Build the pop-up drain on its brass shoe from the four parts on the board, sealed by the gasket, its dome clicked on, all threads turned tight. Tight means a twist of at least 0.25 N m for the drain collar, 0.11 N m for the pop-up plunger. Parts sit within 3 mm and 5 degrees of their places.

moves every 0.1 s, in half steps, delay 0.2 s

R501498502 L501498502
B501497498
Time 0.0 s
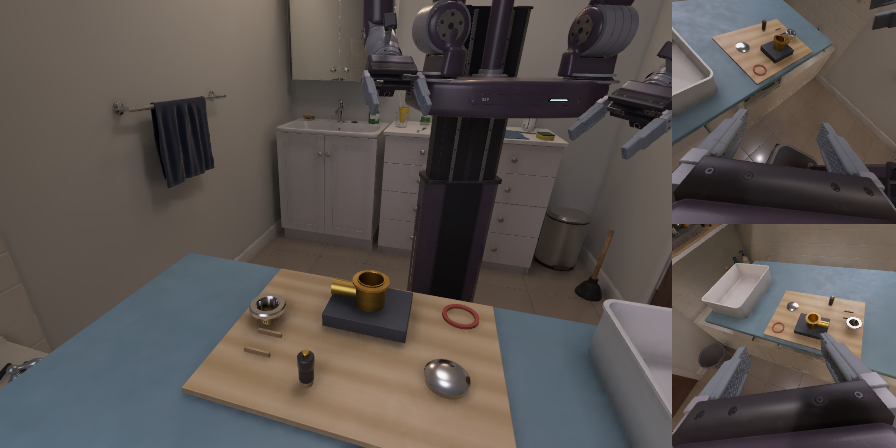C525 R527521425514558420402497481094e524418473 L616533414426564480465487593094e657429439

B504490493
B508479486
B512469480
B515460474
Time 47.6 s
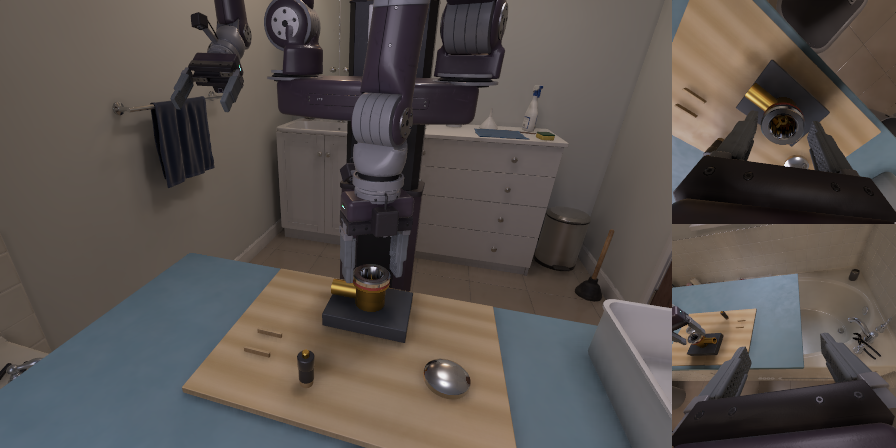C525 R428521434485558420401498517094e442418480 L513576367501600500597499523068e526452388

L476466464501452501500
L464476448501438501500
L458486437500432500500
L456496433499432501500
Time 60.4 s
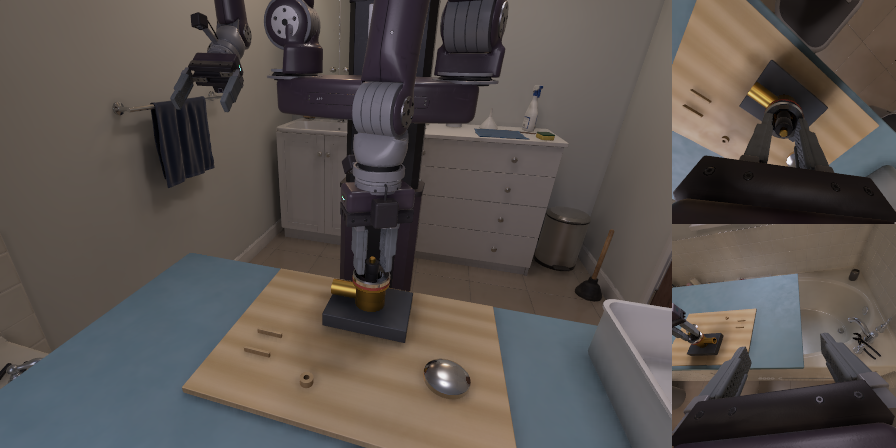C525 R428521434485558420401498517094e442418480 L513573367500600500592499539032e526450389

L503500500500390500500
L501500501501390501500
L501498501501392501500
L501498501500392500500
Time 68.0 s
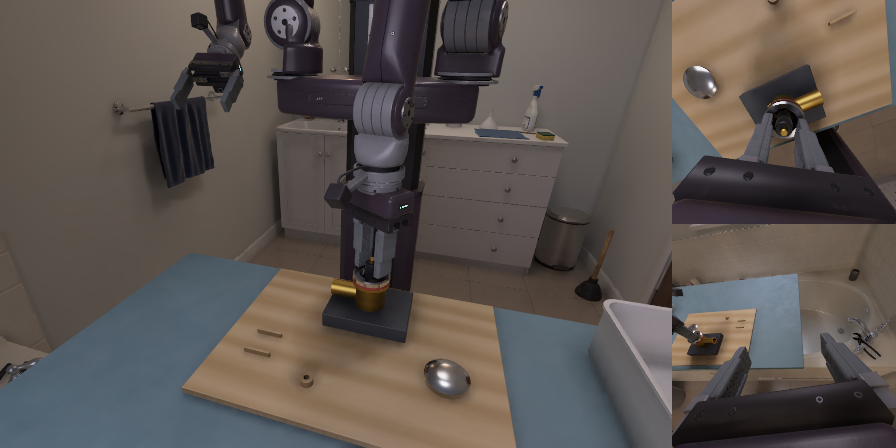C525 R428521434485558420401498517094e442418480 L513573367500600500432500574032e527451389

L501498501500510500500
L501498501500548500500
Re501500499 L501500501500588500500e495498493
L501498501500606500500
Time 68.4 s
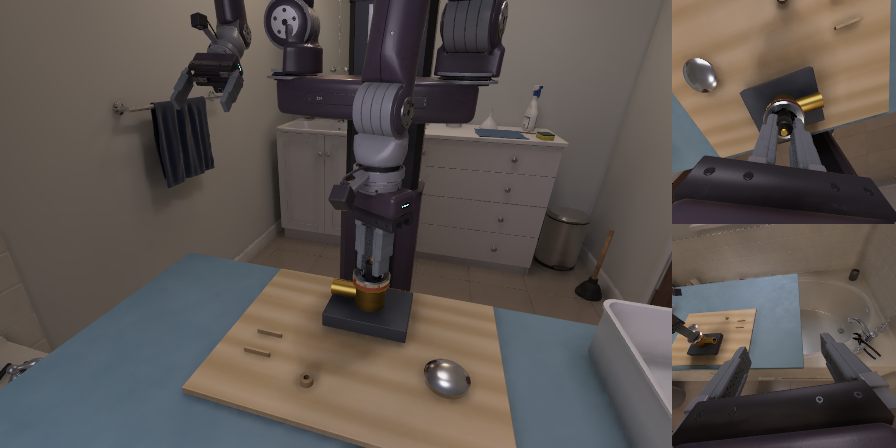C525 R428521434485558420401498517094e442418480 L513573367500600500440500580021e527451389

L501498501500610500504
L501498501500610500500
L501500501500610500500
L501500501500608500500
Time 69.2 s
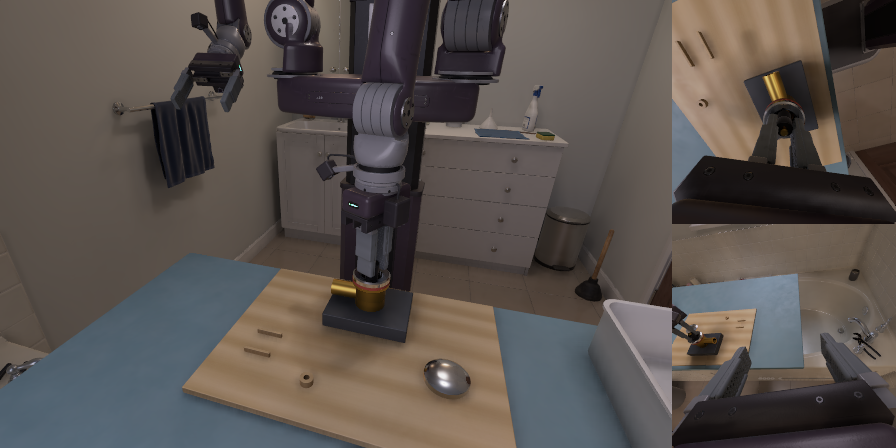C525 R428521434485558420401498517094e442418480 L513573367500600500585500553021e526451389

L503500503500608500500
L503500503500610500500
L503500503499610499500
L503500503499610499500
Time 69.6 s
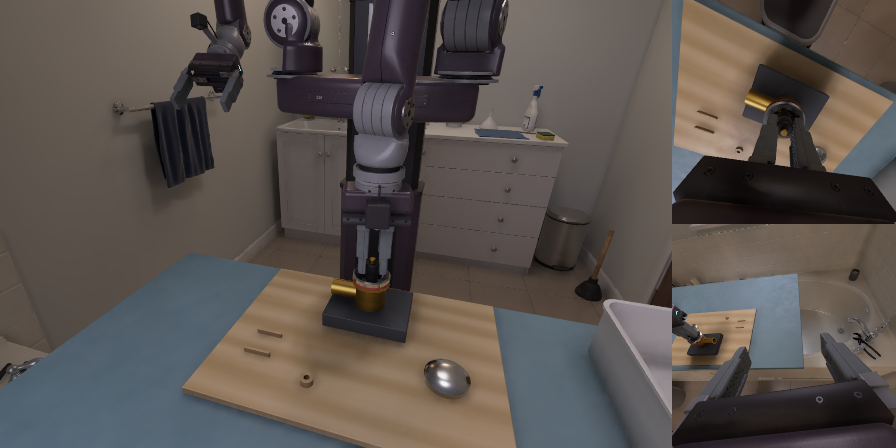C525 R428521434485558420401498517094e442418480 L513573367500600500596500474021e526451388

L504498504500610500500
L504498504500610500500
L504500504499608499500
L506500503499608499500
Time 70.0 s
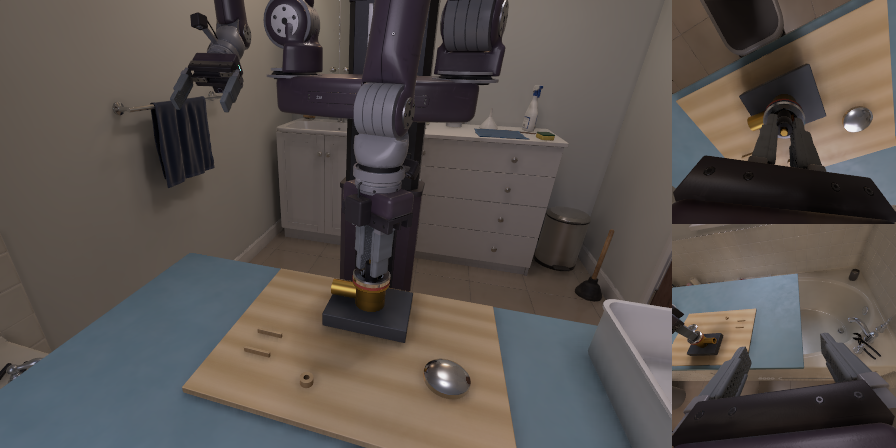C525 R428521433485558420401498517094e442418480 L512573367499600500545500411021e526451389

L506500503499610499500
L504498501499608499500
L504498501499610499500
L504498501499610499500
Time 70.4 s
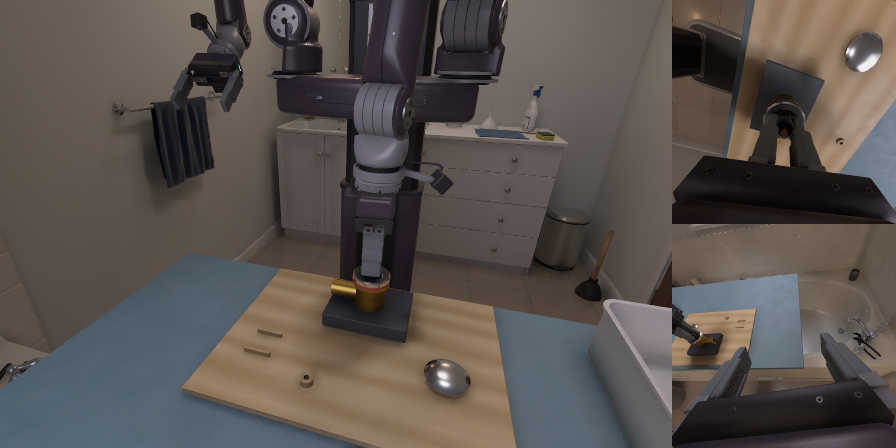C525 R428521434485558420401498517094e442418480 L512573367499600500465500406021e526451389

L504498501499608499500
L504498501499610499500
L504498501499610499500
L504498501499608499500
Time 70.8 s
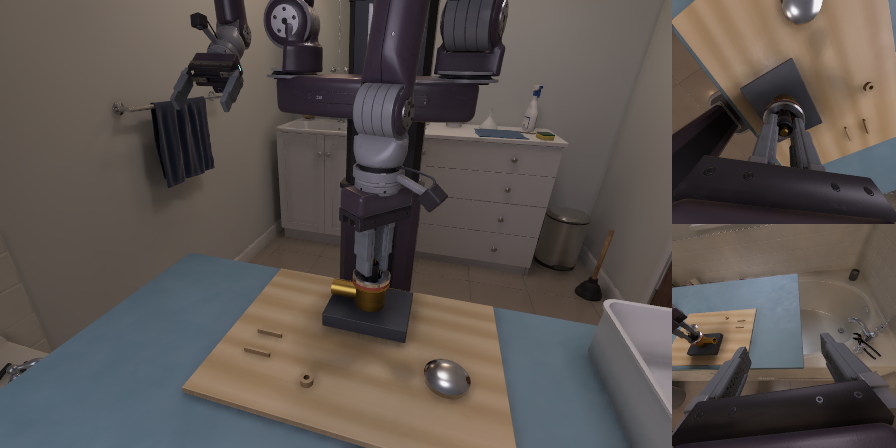C525 R428521434485558420401498517094e442418480 L512573367500600500407500463021e526451389

L503498500500600500500
L503498500500562500500
L503498500499522501500
L503498500500504500500
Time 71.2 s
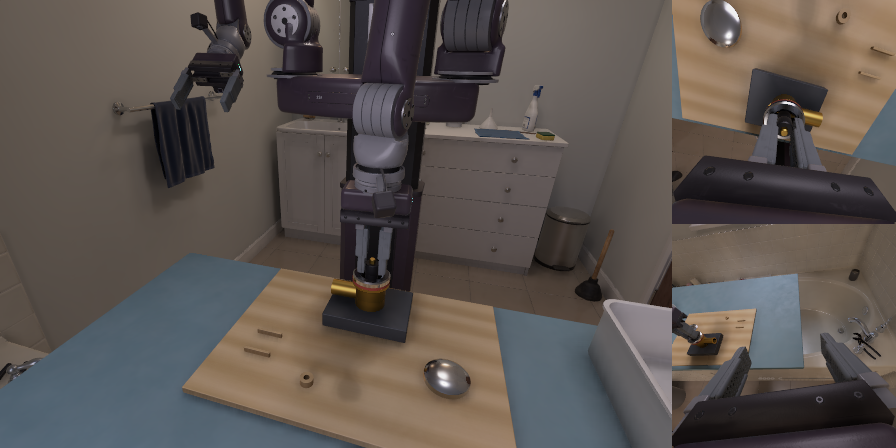C525 R428521434485558420401498517094e442418480 L513573367500600501404500529021e526451389

hold
hold
L503498500499498501511
L503498500499490501500
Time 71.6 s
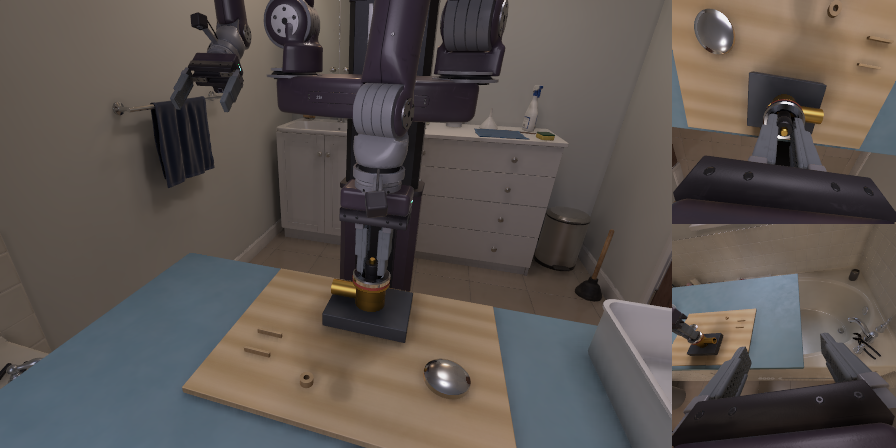C525 R428521434485558420401498517094e442418480 L513573367500600501405500531021e526451389

L503500503500452500500
L501500501501412499500
L501498501500394500500
L501498501500392500500
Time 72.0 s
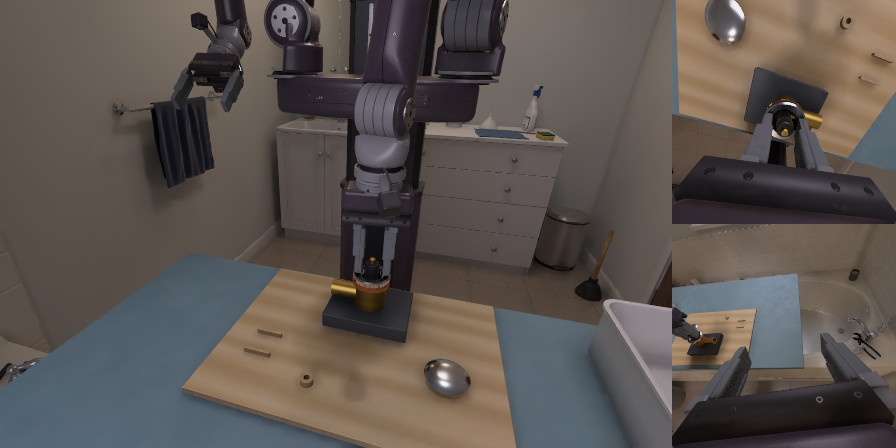C525 R428521434485558420401498517094e442418480 L513573367500600500400500496032e526451389

L501498501500392500500
L501498501500392500500
L501498501501390501500
L501500501501392501500
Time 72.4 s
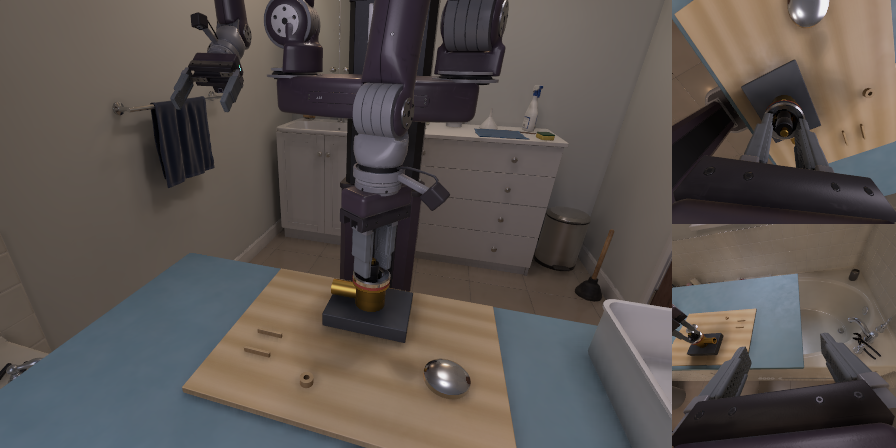C525 R428521434485558420401498517094e442418480 L513573367500600500435500424032e526451389

L504500501500392500500
L504498501500392500500
L501498501500392500500
L501498501500390500500
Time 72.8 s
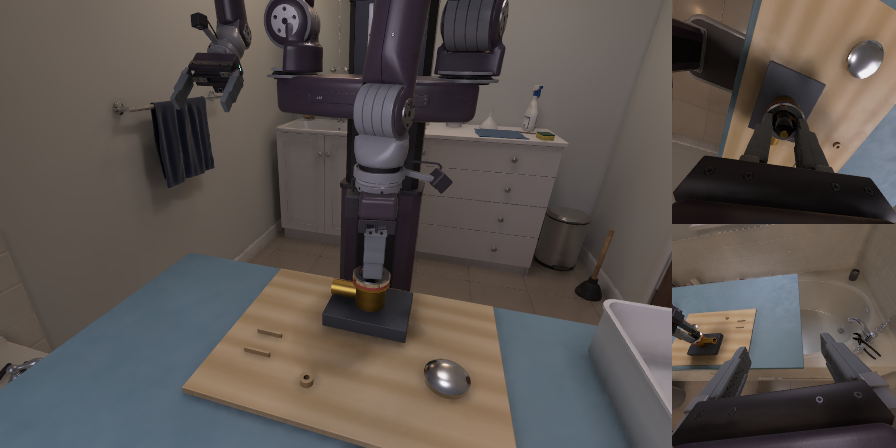C525 R428521434485558420401498517094e442418480 L513573367500600500502500400032e526451389

L501498501501390501500
L501500501501392501500
L501500501500392500500
L501498501500392500500
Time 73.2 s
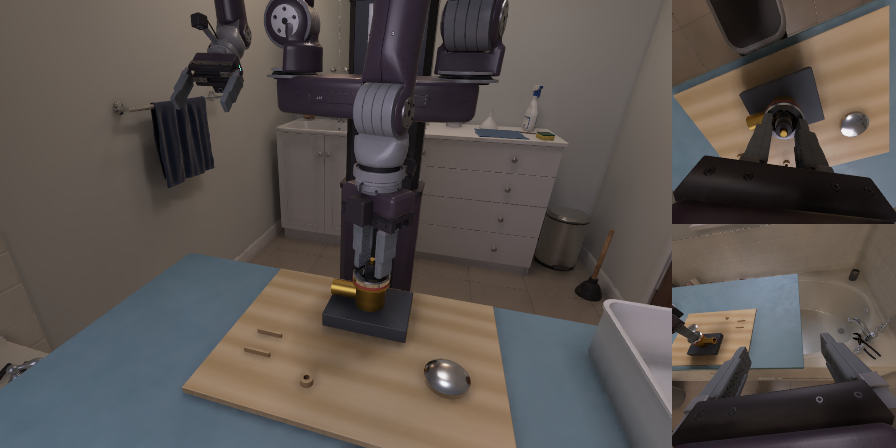C525 R428521434485558420401498517094e442418480 L513573367500600500575500434032e526451389

L501498501499390501500
L501498501499392501500
L501498501501392501500
L503498500501392501500
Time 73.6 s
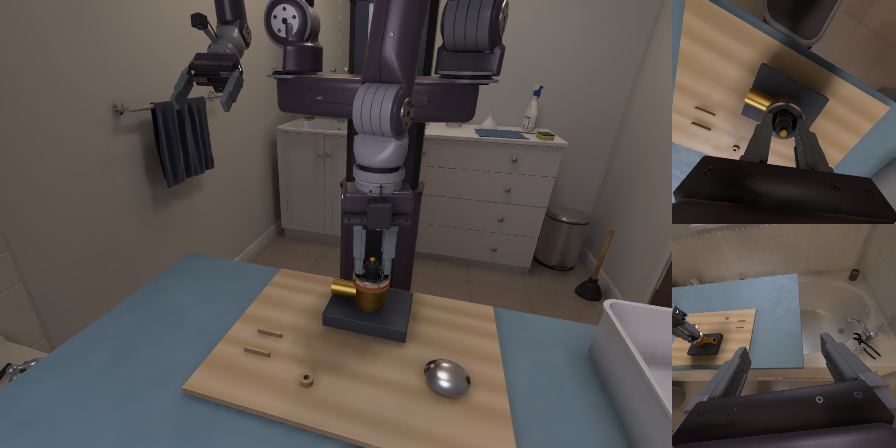C525 R428521434485558420401498517094e442418480 L513573367500600499598500521032e526451389

L504500501500390500500
L503500503500392500500
L501498501500392500500
L501498501499392501500
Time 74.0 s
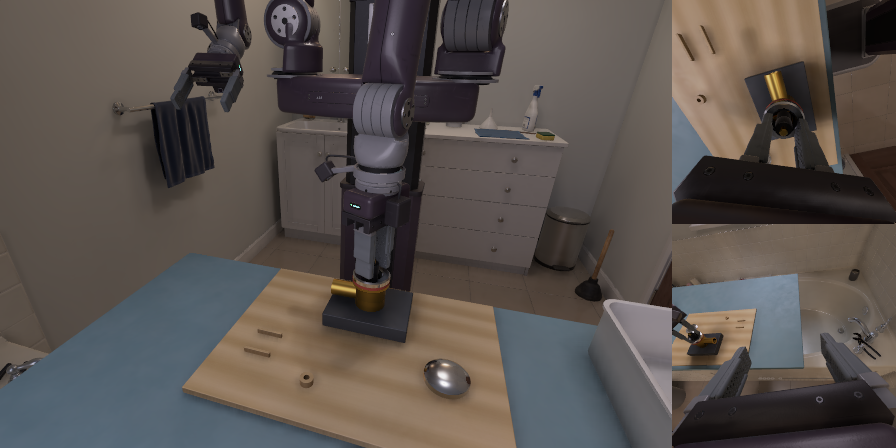C525 R428521434485558420401498517094e442418480 L513573367501600500551500586032e526451389

L501498501499392501500
L501498501501392501500
L501498501501390501500
L501500501500398500500
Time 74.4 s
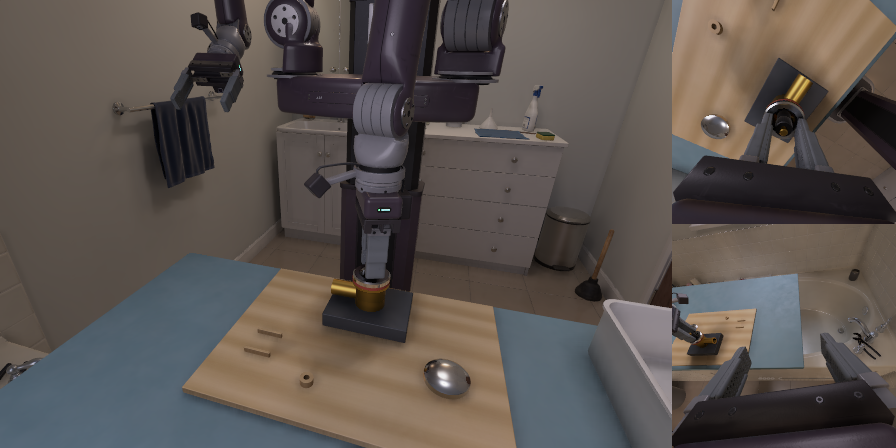C525 R428521434485558420401498517094e442418480 L513573367500600500472500596032e527451389

L501500501500436500500
L501498501500478500482
L503498500
L503498500500510500500
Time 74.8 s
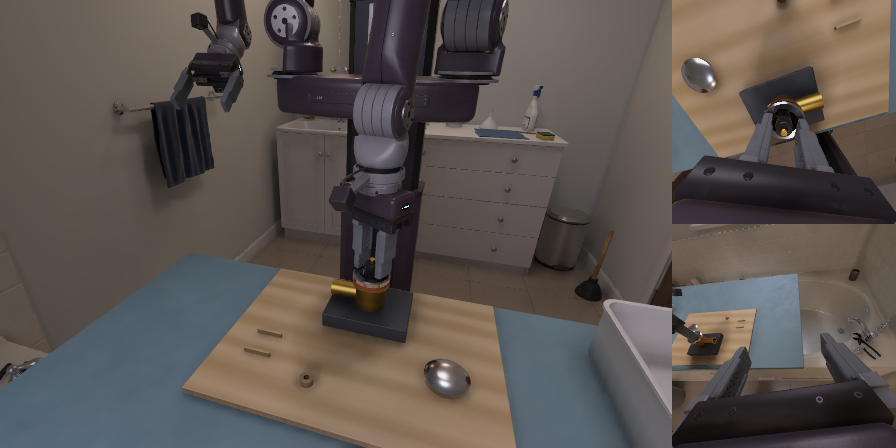C525 R428521434485558420401498517094e442418480 L513573367500600501430500571027e526451389

L503498500499548499500
L503498500497588500500
L501498501500606500504
L501498501500608500500
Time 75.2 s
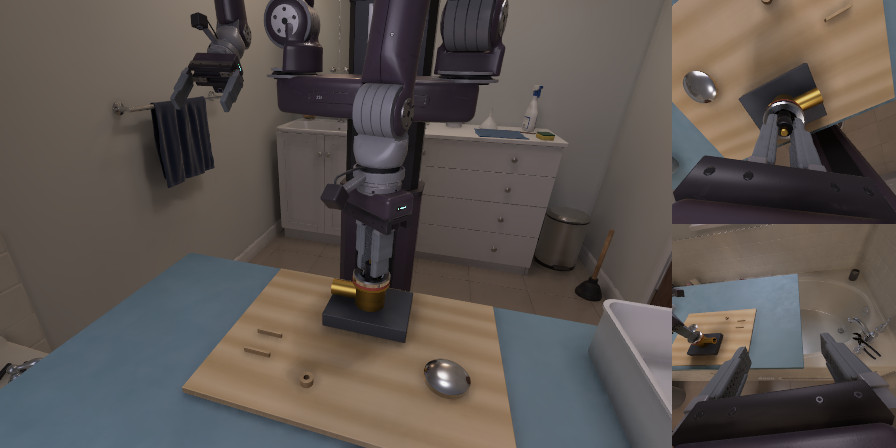C525 R428521434485558420401498517094e442418480 L513573367500600500458500591021e527451389

L501498501500608500500
L501498501500610500500
L501498501500610500500
L501498501500610500500
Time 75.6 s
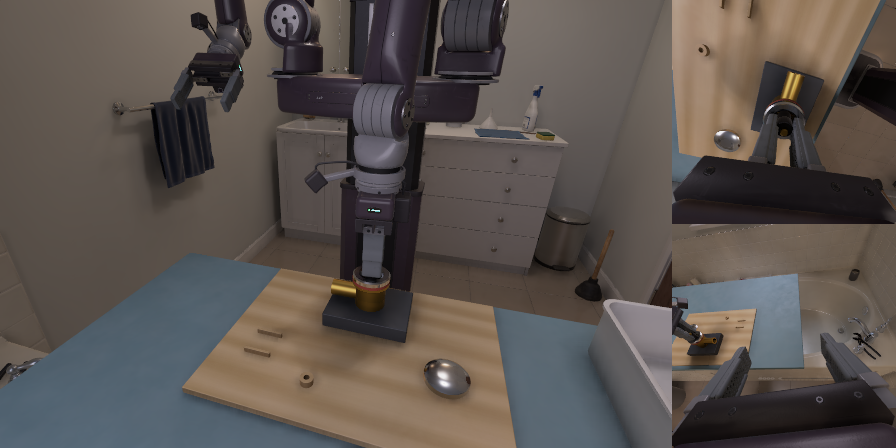C525 R428521433485558420401498517094e442418480 L513573367500600500538500592021e526451389

L503498503499610501500
L503498503497608500500
L503498503499610499500
L503498503500610500500
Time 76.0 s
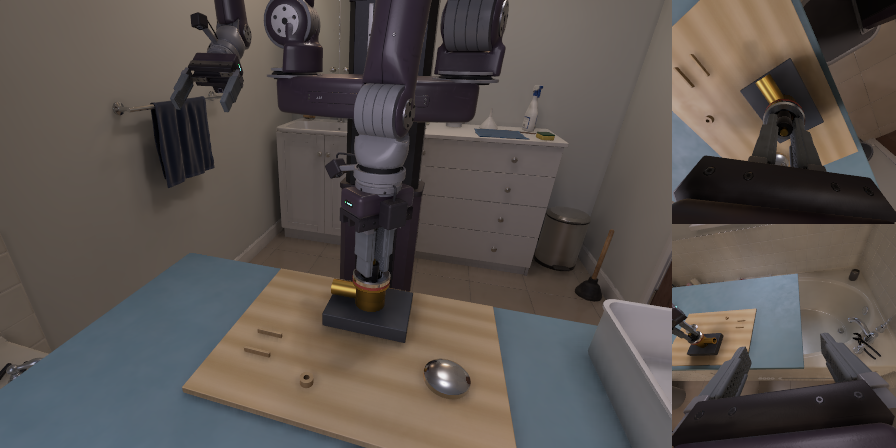C525 R428521433485558420401498517094e442418480 L513573367500600500594500534021e527451389

L503498503500610500500
L503498503499608499500
L503498503499608499500
L503498503499610499500
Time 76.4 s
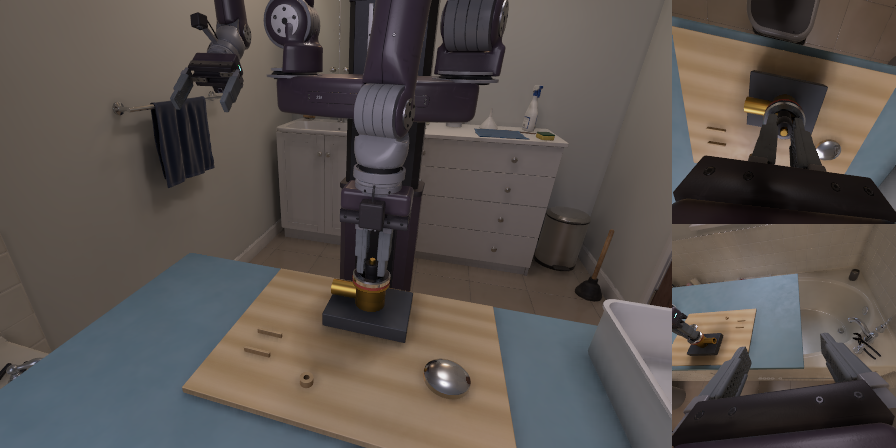C525 R428521433485558420401498517094e442418480 L512573367499600500589500453021e527451389

L504498504499610499500
L506498503499610499500
L506498503500608497500
L504498501499608499500
